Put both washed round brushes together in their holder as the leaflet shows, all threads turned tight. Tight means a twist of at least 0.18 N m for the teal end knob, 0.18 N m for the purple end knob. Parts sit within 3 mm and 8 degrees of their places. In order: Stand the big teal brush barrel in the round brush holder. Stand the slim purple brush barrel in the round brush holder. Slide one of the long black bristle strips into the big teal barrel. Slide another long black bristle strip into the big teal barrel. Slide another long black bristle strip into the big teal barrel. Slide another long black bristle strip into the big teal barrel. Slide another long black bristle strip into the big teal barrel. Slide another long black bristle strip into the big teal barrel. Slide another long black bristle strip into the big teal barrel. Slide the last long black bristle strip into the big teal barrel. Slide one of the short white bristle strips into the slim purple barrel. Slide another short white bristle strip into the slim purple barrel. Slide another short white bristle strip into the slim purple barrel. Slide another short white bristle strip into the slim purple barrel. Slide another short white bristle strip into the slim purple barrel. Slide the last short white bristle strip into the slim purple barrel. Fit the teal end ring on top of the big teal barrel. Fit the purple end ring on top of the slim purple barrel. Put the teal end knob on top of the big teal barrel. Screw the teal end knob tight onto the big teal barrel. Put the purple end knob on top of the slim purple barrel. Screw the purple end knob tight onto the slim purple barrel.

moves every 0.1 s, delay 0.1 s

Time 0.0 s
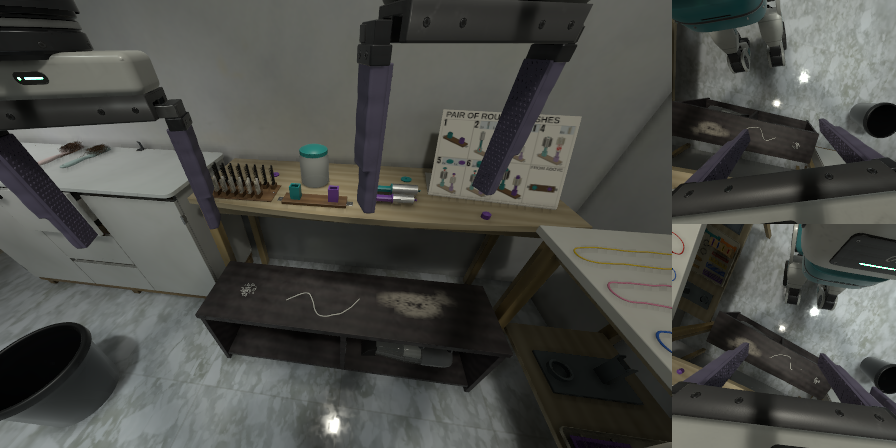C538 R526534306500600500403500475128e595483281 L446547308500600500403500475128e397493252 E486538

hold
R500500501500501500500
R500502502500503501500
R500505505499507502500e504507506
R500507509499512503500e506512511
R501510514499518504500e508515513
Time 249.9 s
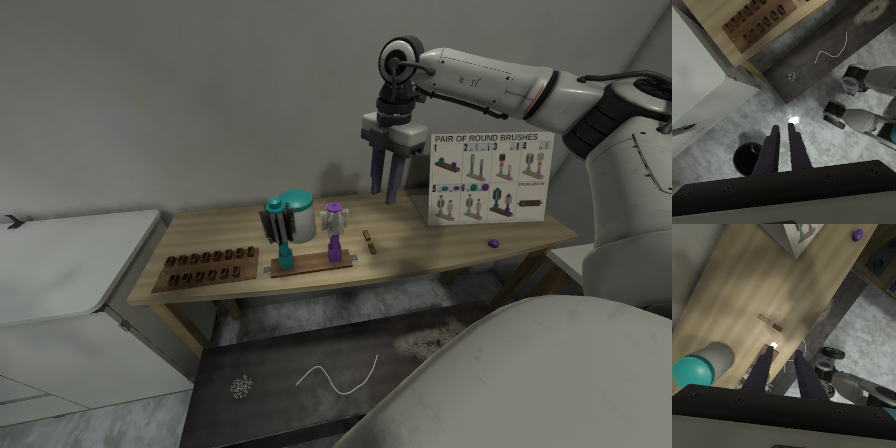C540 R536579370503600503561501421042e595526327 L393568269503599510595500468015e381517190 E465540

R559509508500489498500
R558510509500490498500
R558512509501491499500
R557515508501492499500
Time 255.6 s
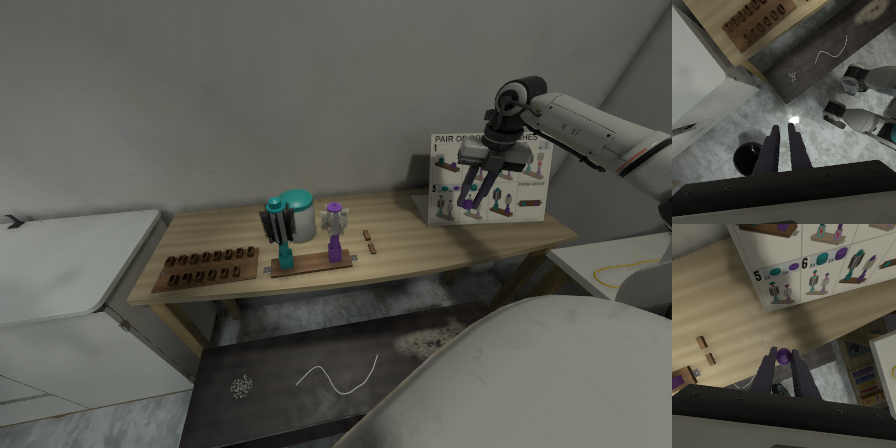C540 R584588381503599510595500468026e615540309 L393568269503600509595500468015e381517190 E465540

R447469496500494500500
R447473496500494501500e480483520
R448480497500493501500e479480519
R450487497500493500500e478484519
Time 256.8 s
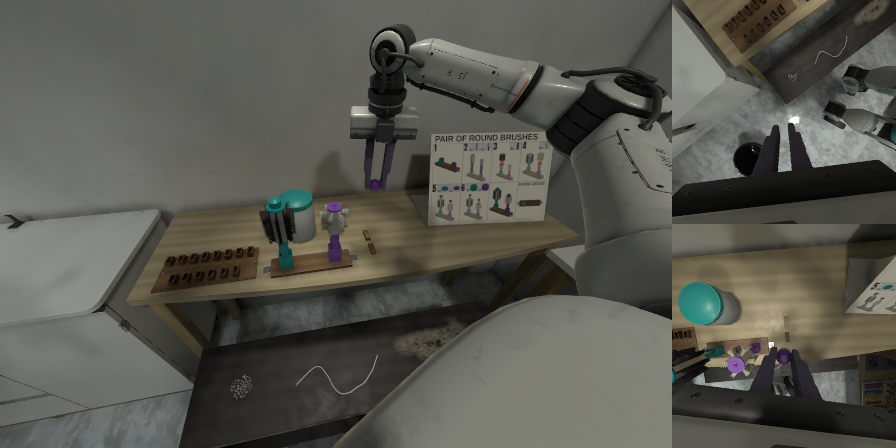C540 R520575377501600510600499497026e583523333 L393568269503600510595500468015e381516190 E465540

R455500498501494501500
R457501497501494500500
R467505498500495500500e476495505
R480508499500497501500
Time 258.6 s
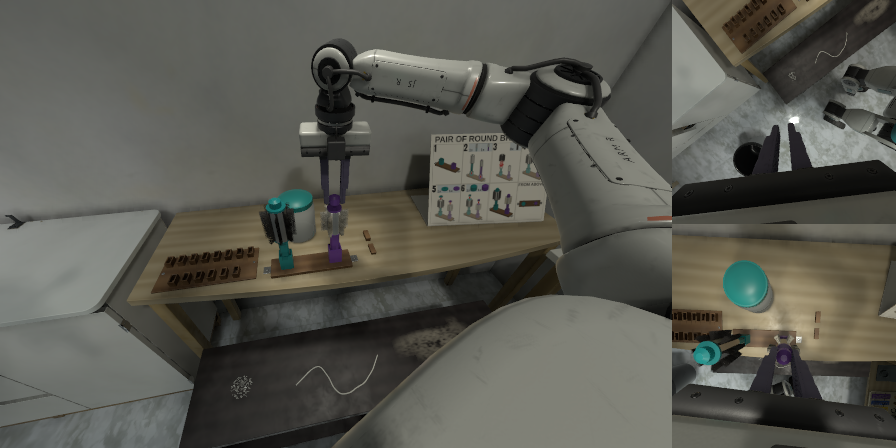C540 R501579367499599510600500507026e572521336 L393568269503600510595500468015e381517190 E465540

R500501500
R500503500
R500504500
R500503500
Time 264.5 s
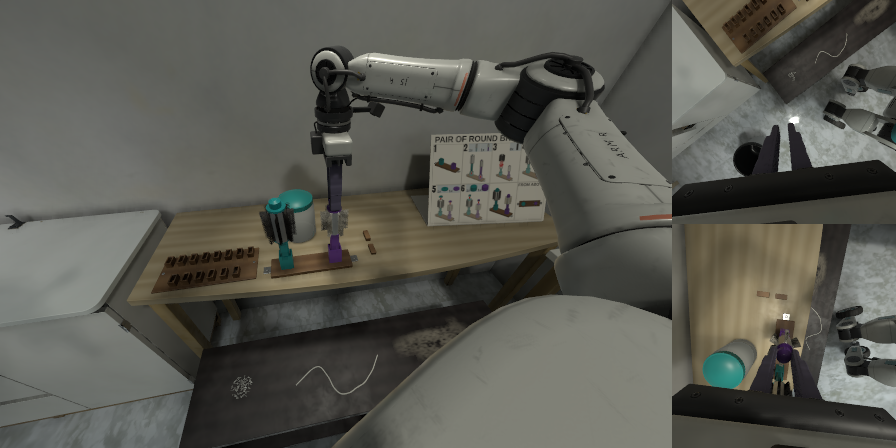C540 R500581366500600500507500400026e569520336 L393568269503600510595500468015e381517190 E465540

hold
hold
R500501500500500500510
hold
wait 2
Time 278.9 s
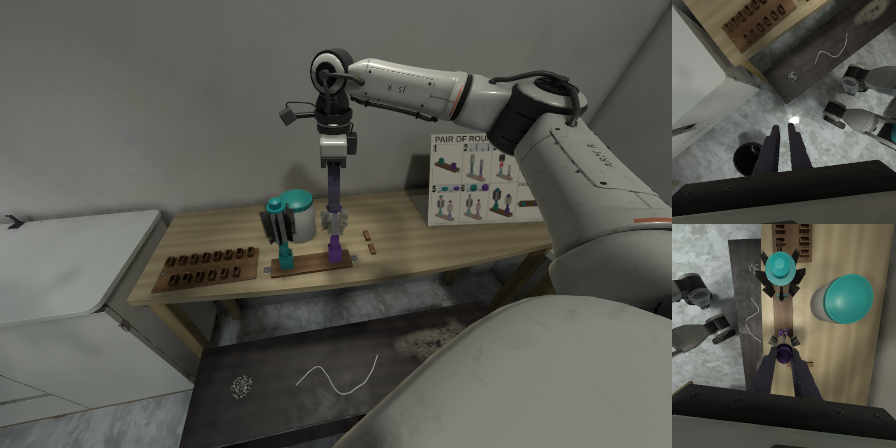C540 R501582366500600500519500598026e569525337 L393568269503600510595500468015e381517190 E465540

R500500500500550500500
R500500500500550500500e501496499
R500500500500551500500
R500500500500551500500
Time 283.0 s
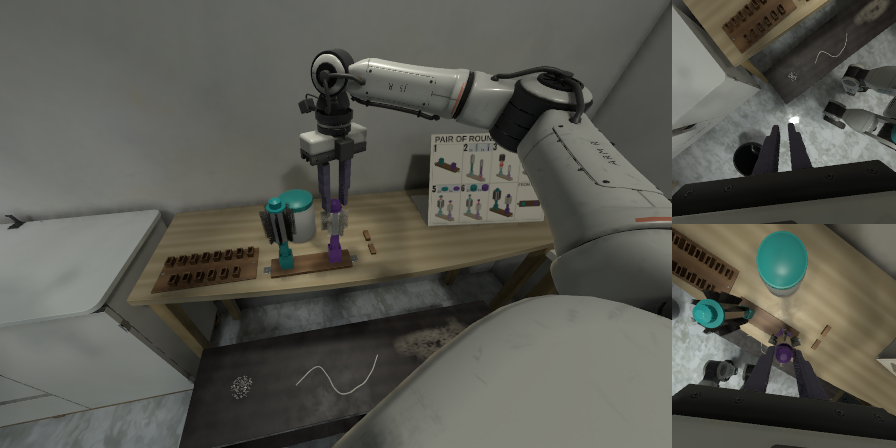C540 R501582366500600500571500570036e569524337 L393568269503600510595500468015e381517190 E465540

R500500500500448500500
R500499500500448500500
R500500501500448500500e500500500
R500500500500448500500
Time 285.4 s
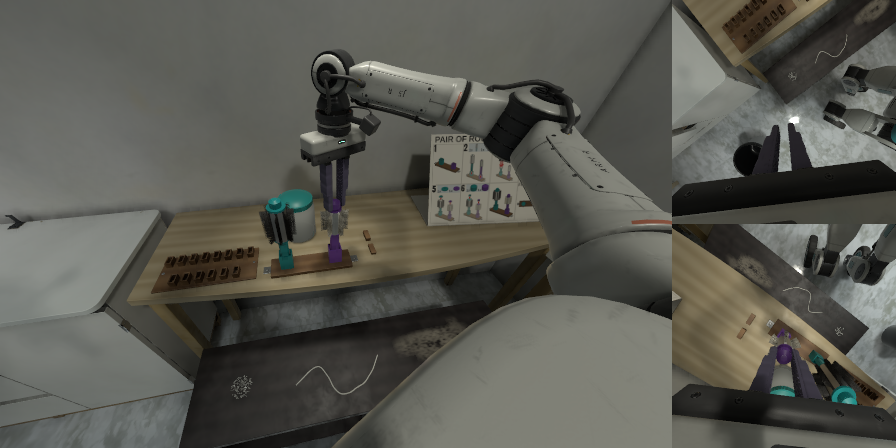C540 R501582366500600500417500445026e569527338 L393568269503600510595500468015e381517190 E465540

R500500500500542500500
R500500500500548500500
R500500500500549500500
R501500500500550500500e501495499
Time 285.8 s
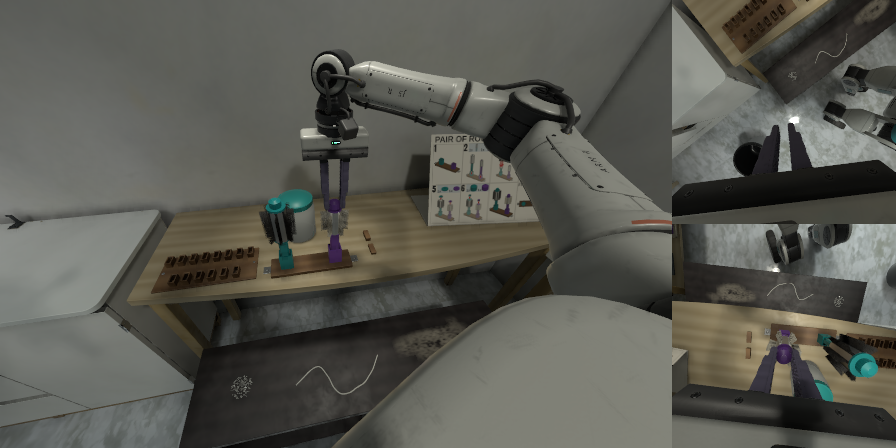C540 R501582366500600500400500506026e569527338 L393568269503600510595500468015e381517190 E465540

R501500500500550500500
R501500500500550500500
R500500500500550500500
R500500500500550499500
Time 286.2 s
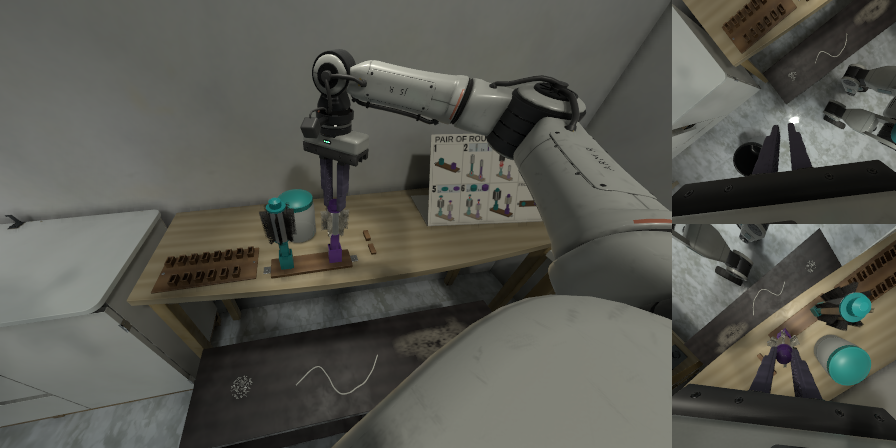C540 R501582366499600500431500573026e569526337 L393568269503600509595500468015e381517190 E465540

R500500500500550499500
R500500500500550500500e500495499
R501500500500550500500
R500500500500550500500
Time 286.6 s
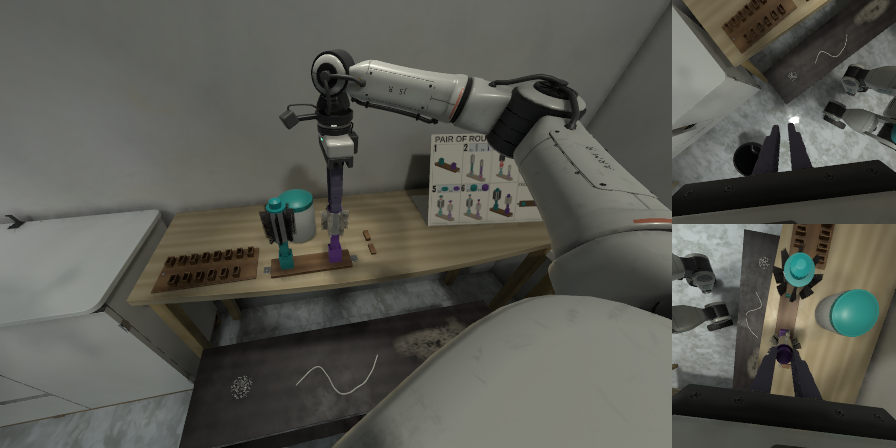C540 R501582366500600500500500600026e569525337 L393568269503600510595500468015e381517190 E465540

R500500500500550500500
R500500499500550500500
R500500499500550500500
R500500500500550500500e500495499
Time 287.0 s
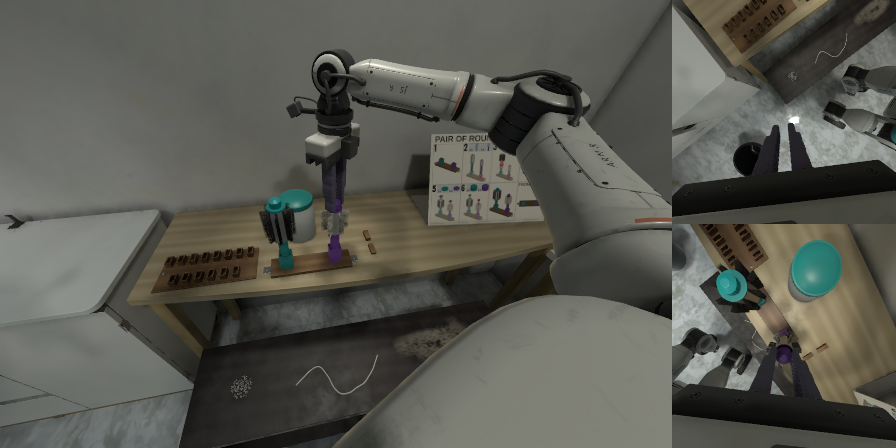C540 R501582366500600500569500573026e569524337 L393568269503600510595500468015e381517190 E465540

R500500500500550500500
R500500500500550500500
R500500500500550500500
R500500500500550500500
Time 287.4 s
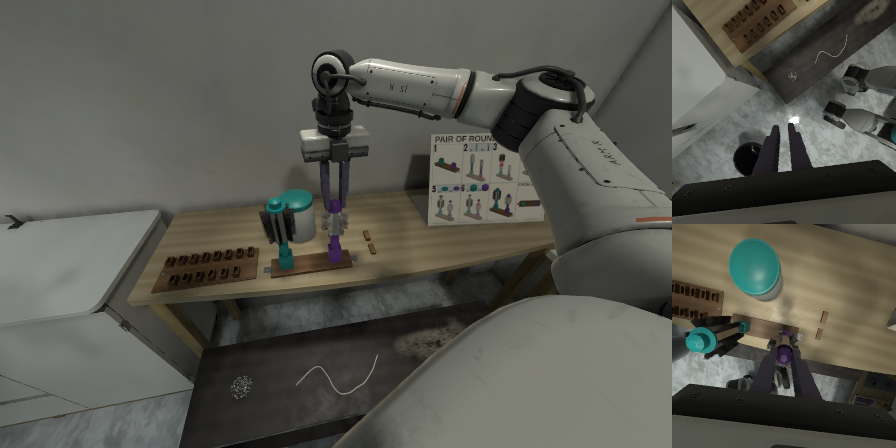C540 R501582366500600500600500506026e569523337 L393568269503600510595500468015e381517190 E465540

R500500500500550500500
R500500500500549500500e500495499
R500500500500545500500
R500500500500540500500
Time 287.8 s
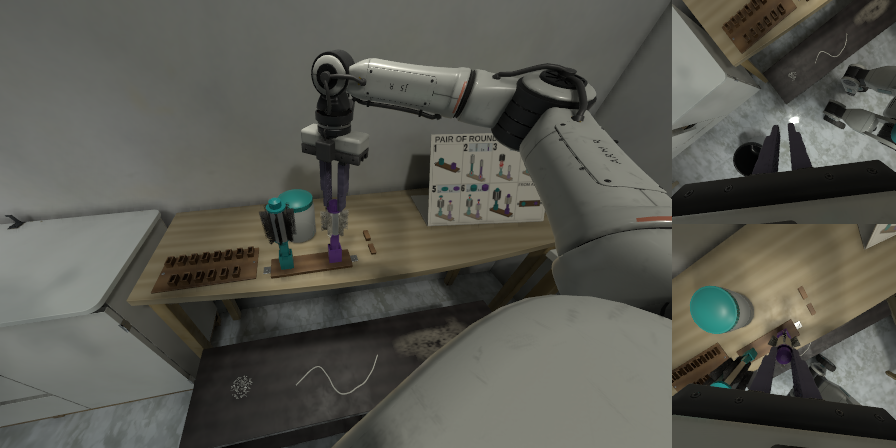C540 R501583366500600500578500437026e569522337 L393568269503600510595500468015e381517190 E465540

R500500500500534500500
R500500500500529500500
R500500500500527500500
R500500500500527500500
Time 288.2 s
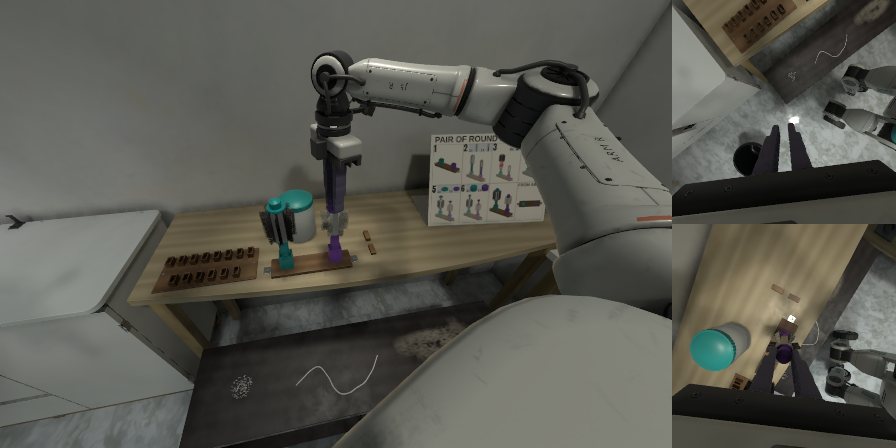C540 R501583366500600500540500408026e569522337 L393569269503600509595500468015e381517190 E465540

R500500500500528500500e500497499
R501500500500525500500
R501500500500514500500
hold
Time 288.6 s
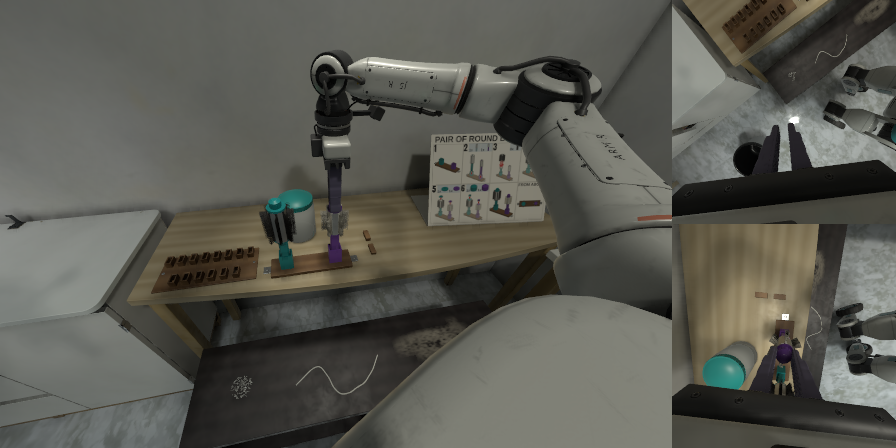C540 R501582366500600500505500400026e569521336 L393568269503600509595500468015e381517190 E465540

hold
R500500500500498500500
R500500500500495500500
R500500500500493500500
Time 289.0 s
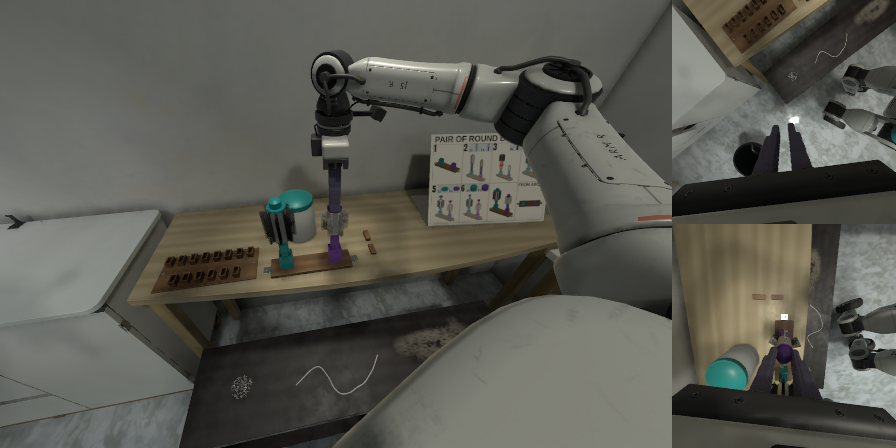C540 R501582366500600500507500400026e569521336 L393568269503600510595500468015e381517190 E465540

R500500500500493500510
R500500500500495500500
hold
hold
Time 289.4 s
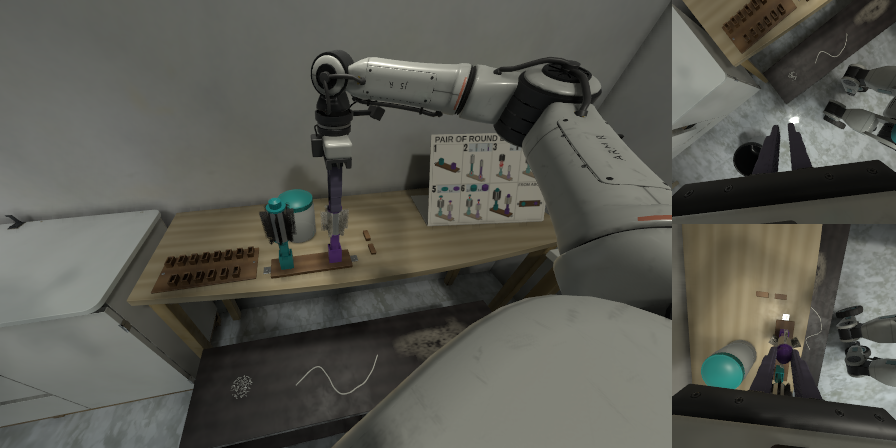C540 R501582366500600500515500401036e569521336 L393568269503600510595500468015e381517190 E465540

hold
hold
R500490500500500500507
R499478498500499500514
R495471493500495500500
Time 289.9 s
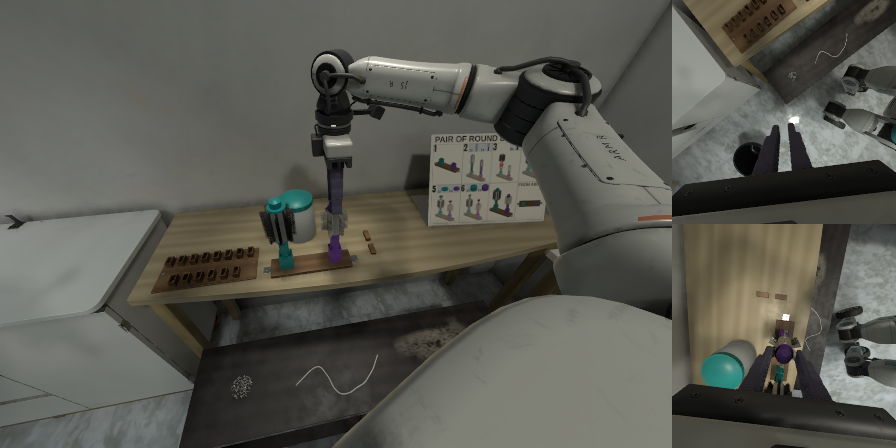C540 R501579366500600500515500401050e569519336 L393568269503600509595500468015e381517190 E465540

R491470486500489500500
R486475477500483500500e492486497
R482481469500478500500
R480485466500475499500
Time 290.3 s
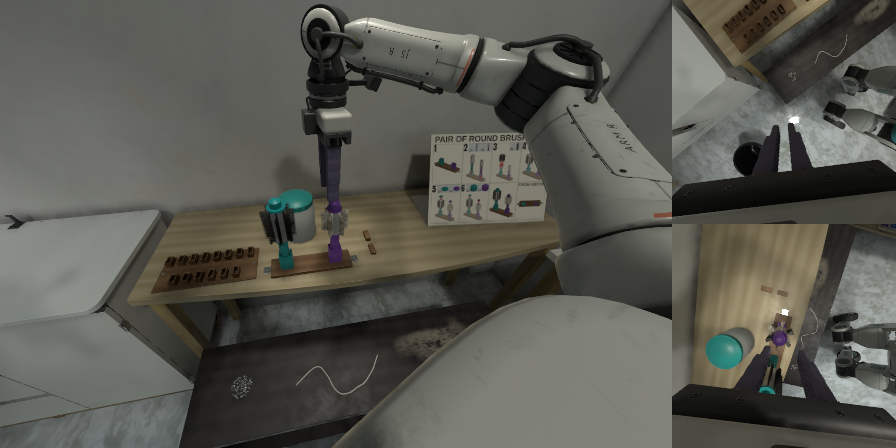C540 R496568359500600501534501406050e565514335 L393568269503600509595500468015e381517190 E465540

R479486466499475500500
R479486467499475500500
R481487469500476500500
R485490475500481500500
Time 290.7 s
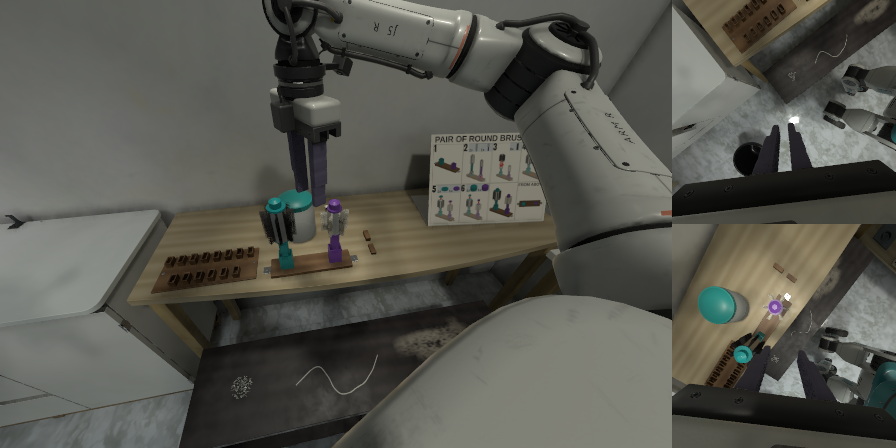C540 R487562344500600500567500426050e559510335 L393568269503600509595500468015e381517190 E465540

R489492482499487500500
R494496491499494500500
hold
hold
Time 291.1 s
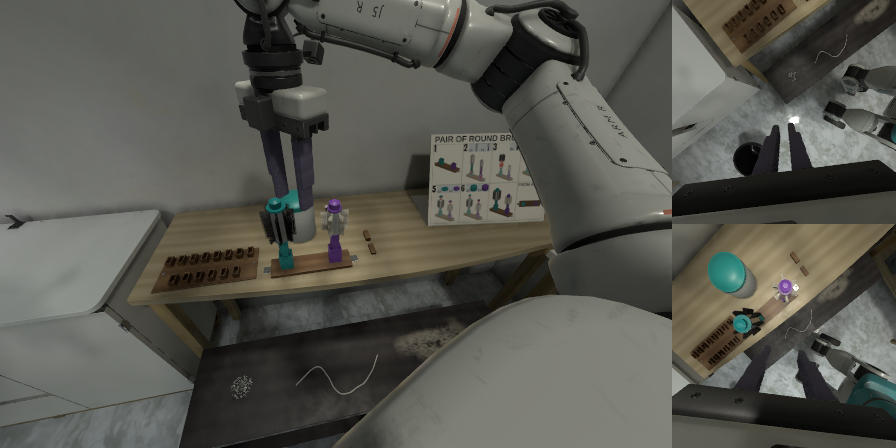C540 R483559338500600500578500438050e556509334 L393568269503600509595500468015e381517190 E465540

hold
R500500500500500500500
hold
hold
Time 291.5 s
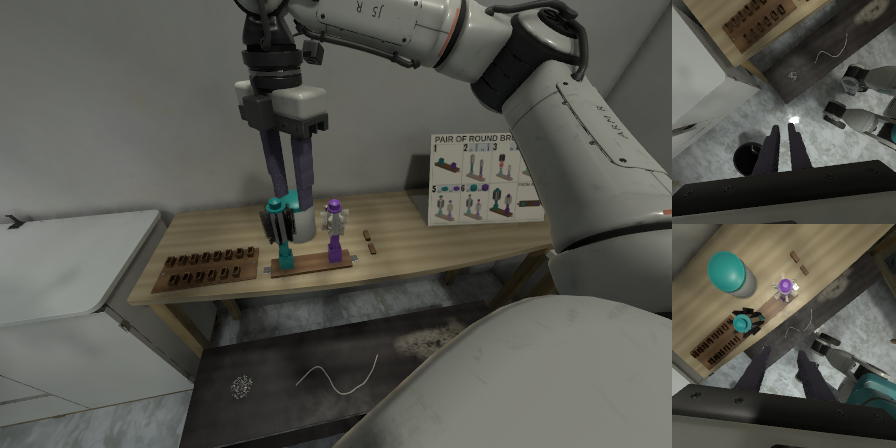C540 R483559338500600500578500438050e556509334 L393568269503600510595500468015e381517190 E465540

hold
hold
hold
hold
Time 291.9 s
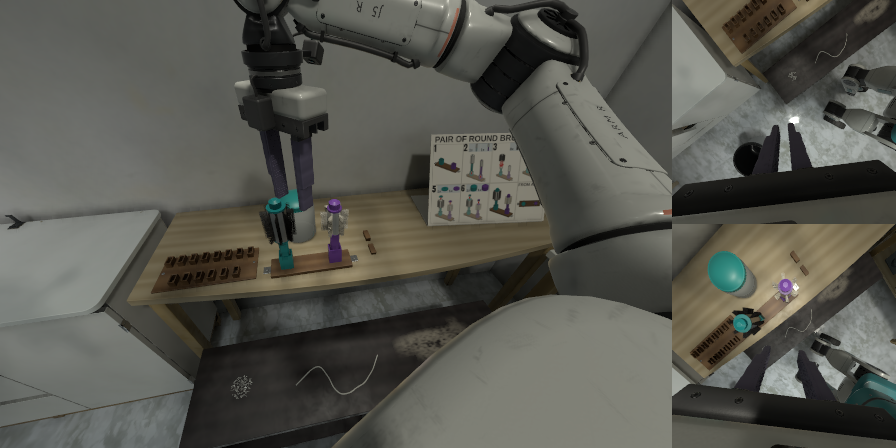C540 R483559338500600500578500438050e556509334 L393568269503600510595500468015e381517190 E465540

done
